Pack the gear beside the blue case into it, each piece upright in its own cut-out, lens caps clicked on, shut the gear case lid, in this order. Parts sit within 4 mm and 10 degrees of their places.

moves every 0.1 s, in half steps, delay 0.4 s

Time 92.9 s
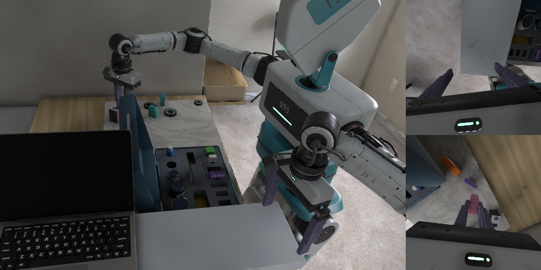C538 R448684509499600500415499553025e504628558 L561656365500600500459500591128e626617339

R591488453499524498500
R593494453499524496500
R593498451499526496500
R593500451499526498500
R593500453499526498500
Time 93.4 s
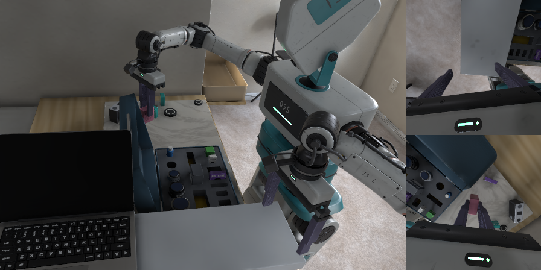C538 R472677497499600500430499572025e507624562 L561656365500600500459500591128e626617339

R593500453499526498500e490482474
R593500451499526498500e489474466
R591502451499526498500
R591506453499526496500
R591510453499526496500
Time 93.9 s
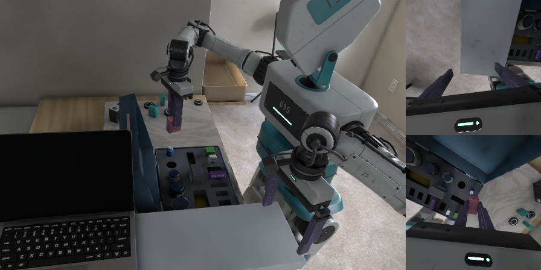C538 R497676484499600500450499587025e505621558 L561655365500600500459500591128e626617339

R588522455499526498500
R578536458499524498500
R555554471499516498500
R532566484499508498500
R512564493e492520484
